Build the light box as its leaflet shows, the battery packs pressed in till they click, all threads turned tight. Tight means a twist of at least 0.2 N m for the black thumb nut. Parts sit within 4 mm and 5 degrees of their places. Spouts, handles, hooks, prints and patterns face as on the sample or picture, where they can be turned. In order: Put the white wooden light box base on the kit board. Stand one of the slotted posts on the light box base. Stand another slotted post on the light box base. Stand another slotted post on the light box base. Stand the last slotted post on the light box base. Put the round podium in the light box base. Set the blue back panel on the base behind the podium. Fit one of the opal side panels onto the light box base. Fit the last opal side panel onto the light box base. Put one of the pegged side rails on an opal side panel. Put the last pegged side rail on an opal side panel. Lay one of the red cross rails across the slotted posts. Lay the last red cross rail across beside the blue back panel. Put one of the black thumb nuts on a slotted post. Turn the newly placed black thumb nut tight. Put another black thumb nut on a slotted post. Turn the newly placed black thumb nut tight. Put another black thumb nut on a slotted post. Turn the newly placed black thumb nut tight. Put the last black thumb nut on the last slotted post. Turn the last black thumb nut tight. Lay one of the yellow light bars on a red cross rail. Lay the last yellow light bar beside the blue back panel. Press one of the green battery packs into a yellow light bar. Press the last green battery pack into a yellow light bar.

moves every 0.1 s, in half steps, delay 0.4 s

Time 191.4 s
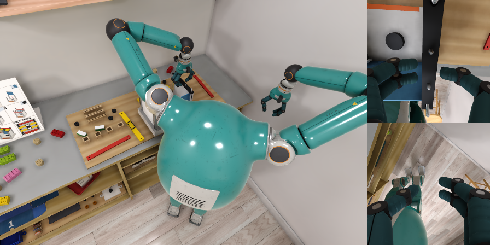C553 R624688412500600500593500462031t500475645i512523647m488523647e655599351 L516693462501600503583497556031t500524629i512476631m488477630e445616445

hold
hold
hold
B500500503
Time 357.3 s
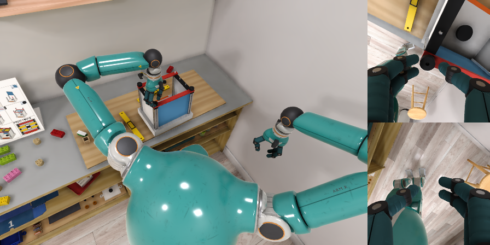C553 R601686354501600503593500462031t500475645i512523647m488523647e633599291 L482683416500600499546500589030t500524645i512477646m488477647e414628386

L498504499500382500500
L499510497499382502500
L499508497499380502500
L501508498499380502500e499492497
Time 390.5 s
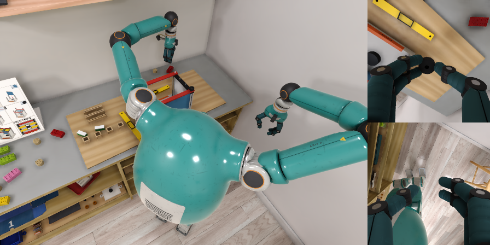C553 R610686383501600502585500447031t500475645i512523647m488523647e631600316 L498686505500600501532500595017t500516644i512483646m488482646e442634455

L524496449498442499500
L518502460498450499500
L515506471500460500500
L512510481500474500500
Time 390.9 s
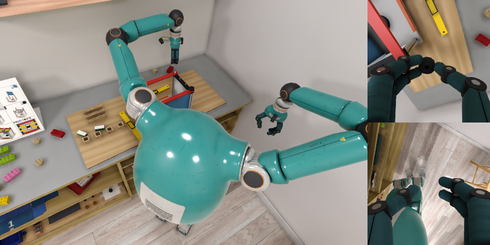C553 R610686383501600502585500447031t500475645i512523647m488523647e631599316 L503679493500600501492499600017t500516644i512483646m488482646e440630453

L507512490498484499500
L503508497
Lt500487495m500513495
hold
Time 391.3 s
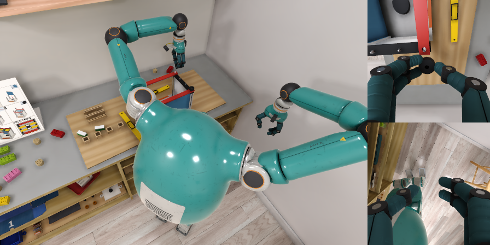C553 R610686383501600502585500447031t500475645i512523647m488523647e631599316 L508679482500600500451500587017t500516644i512483646m488482646e440629452

hold
L498500499
L492502498
L489502497
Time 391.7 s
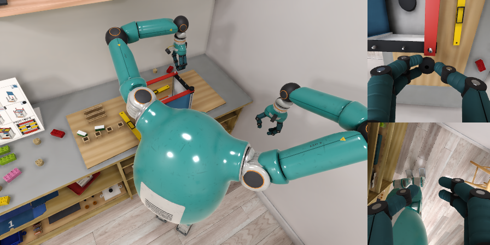C553 R610686383501600502585500447031t500475645i512523647m488523647e631599315 L509680481500600500445500584017t500516644i512483646m488482646e440629453

L489502497501500498500
L489502497
L489504497
L490504497501500498500
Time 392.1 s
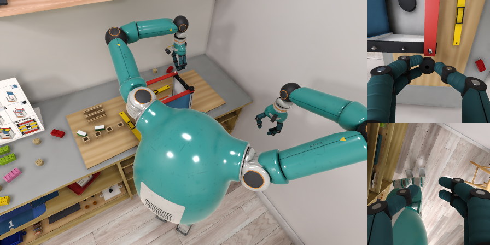C553 R610686383501600502585500447031t500475645i512523647m488523647e631599315 L508680481500600500445500584017t500517645i512483646m488482646e440629452

L490502497
L492504498
L498508499
L500510500
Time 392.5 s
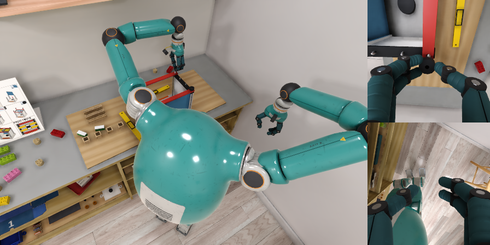C553 R610686383501600502585500447031t500475645i512523647m488523647e631599315 L506681480501600500445501584017t500517645i512483646m488482646e437629451

L500512500
L500512500
L500512500
L500510500
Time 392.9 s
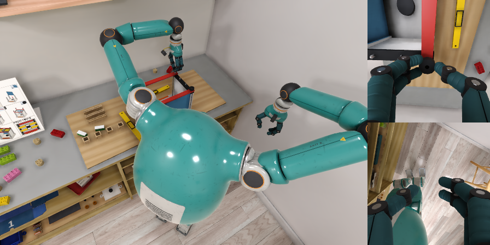C553 R610686383501600502585500447031t500475645i512523647m488523647e631599315 L504682480502600500445501584017t500517645i512483646m488482646e435630450

L500506500
hold
hold
L500502500498522499500t500485494i500512496m500514495e501494498
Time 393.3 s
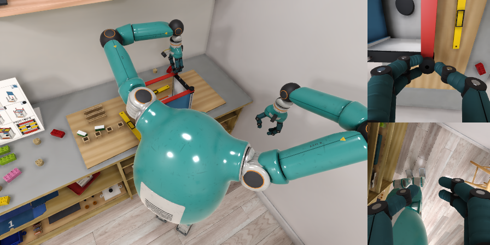C553 R610686383501600502585500447031t500475645i512523647m488523647e631599315 L504684480502600500445501584017t500517645i512483646m488482646e435631450

L500502500500548500500t500484493m500515494
L502502501500578500500i500513495
L502502501500600500500
L502502501501612498500
L502502501501616498500
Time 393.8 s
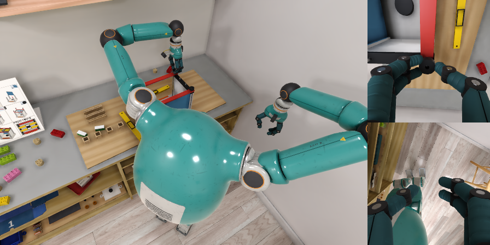C553 R610686383501600502585500447031t500475645i512523647m488523647e631599316 L504685480502600500447501585017t500517645i512483646m488483646e435630450

L502502501500616500500
L502502501500614500500e505502504
L502502501501614498500
L500502500501614498500
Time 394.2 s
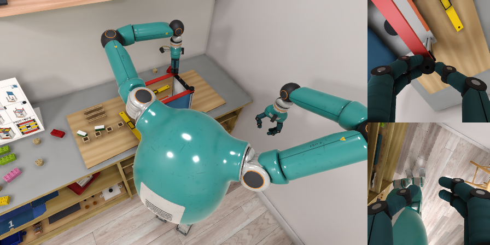C553 R610686383501600502585500447031t500475645i512523647m488523647e631599316 L505685480502600499515501599016t500517645i512484646m488483646e436632451

L500502500501614498500
L500502500500616500500
L500502500500616500500
L500502500501614498500e502502501
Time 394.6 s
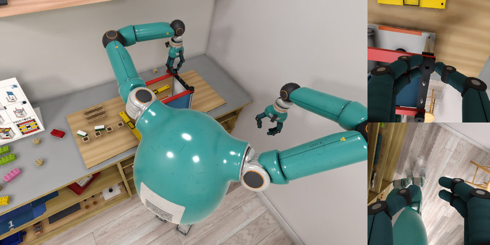C553 R610686383501600502585500447031t500475645i512523647m488523647e631599316 L505685480501600498578501563016t500517645i512484646m488483646e437633452

L500502500501614498500
L500502500501614498500
L500502500501614498500
L500502500501614498500
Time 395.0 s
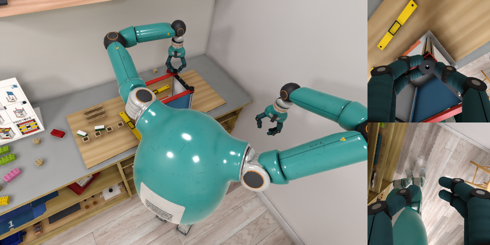C553 R610686383501600502585500447031t500475645i512523647m488523647e631599316 L505685479499600498596501473016t500517645i512484645m488483646e437635453

L500502500501614498500e496502499
L500502500500614500500
L500502500500614500500
L500502500501616498500
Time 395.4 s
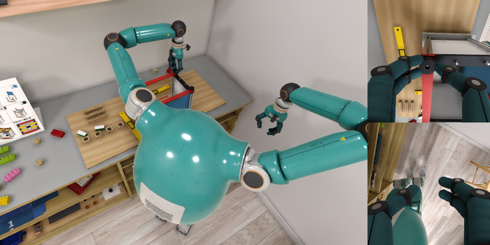C553 R610686383501600502585501447031t500475645i512523647m488523647e630599316 L505685479498600499545500411016t500517645i512484645m488483646e437636453

L499502502501616498500
L499502502501606498500e496502499
L500502500500568500500
L500502500500526500500
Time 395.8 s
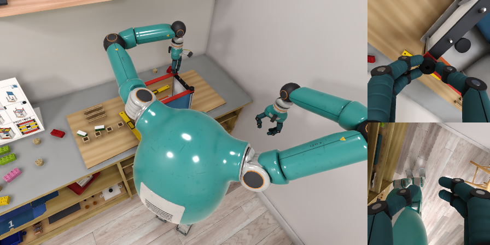C553 R610686383501600502585500447031t500475645i512523647m488523647e630599316 L505685479498600501464500407016t500517645i512484645m488483645e437637453

hold
hold
L502502501500496500500t500487495i500509497m500511496
L502502501500490500500t500496499i500503499m500504499
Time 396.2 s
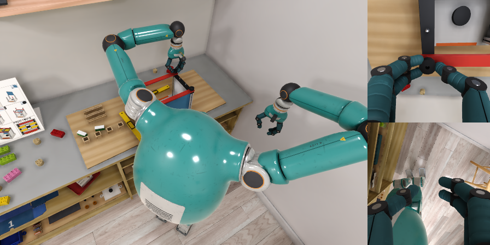C553 R610686383501600502585500447031t500475645i512523647m488523647e631599316 L504685479500600502412500453016t500517645i512484645m488483645e435638452

L502500501500472500500t500501500i500499500m500499500
L502498499500450500500t500502500i500498500m500498500
L502496499500420500500t500503500i500497500m500497500
L502492499500394500500t500503500i500496500m500497500
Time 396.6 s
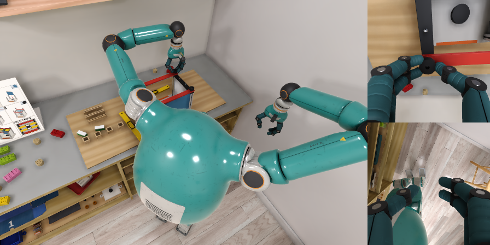C553 R610686383501600502585500447031t500475645i512523647m488523647e631599315 L504685479500600502411500454017t500517645i512484645m488483645e435638452

L502488501500384500500e504486499
L502490501498382499500t500502500e503484497
L500494500498380499500t500502500i500498501
L502498501500380500500t500502500i500498501m500499501
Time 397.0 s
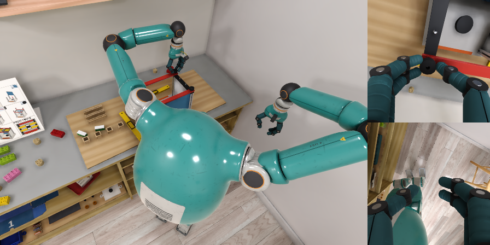C553 R610686383501600502585500447031t500475645i512523647m488523647e631599316 L505685479499600501433500426021t500520645i512482645m488481646e436637453

L502502501499382502500i500498501m500498501
L501500502500382500500
L501500502500382500500i500499500
L501500502500382500500i500499500e501488498
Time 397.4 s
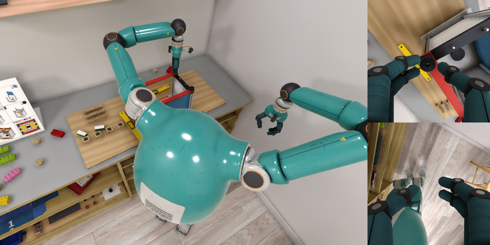C553 R610686383501600503585501447031t500475645i512523647m488523647e630599315 L505683479499600500513500401027t500523645i512479646m488478646e437635452

L501500502500382500500
L499500502500380500500
L499500502499380502500
L499500502499382502500
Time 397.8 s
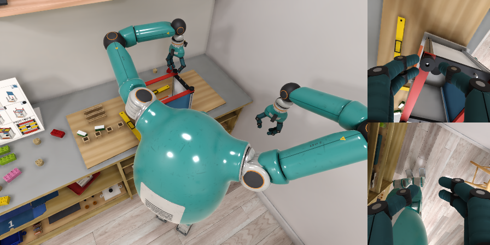C553 R610686383501600502585500447031t500475645i512523647m488523647e630599316 L505683479499600499584500446030t500524645i512477646m488477647e437634452

L499500502500382500500e499488496
L499500502500382500500
L498500499499382502500
L498500499499382502500
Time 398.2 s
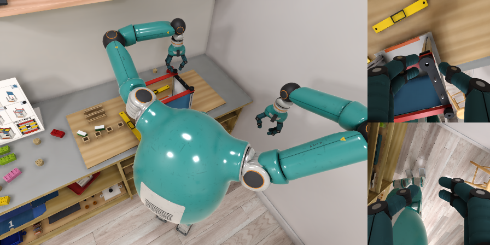C553 R610686383501600502585500447031t500475645i512523647m488523647e631599315 L506683480500600499595500530030t500524645i512477647m488477647e437633452

L498500501499382502500
L498500501500380500500
L498502499500380500500e497490495
L498506499499382502500
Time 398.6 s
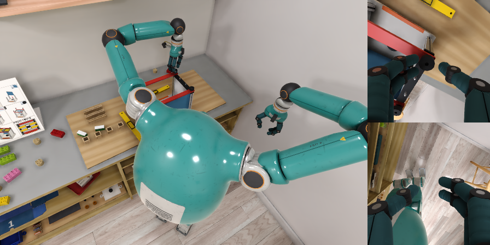C553 R610686383501600502585500447031t500475645i512523647m488523647e630599316 L505683480501600499539501592030t500524645i512477647m488477647e437631451

L498508499499382502500
L499510498499382502500
L499508498500382500500
L499506498500390500500e501492498
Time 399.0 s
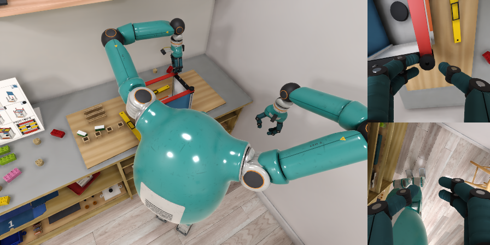C553 R610686383501600502585500447031t500475645i512523647m488523647e630599316 L505683480501600500464500593030t500524645i512477647m488477647e436630451

L500504500500430500500
L500502500500472500500
L500500500
hold
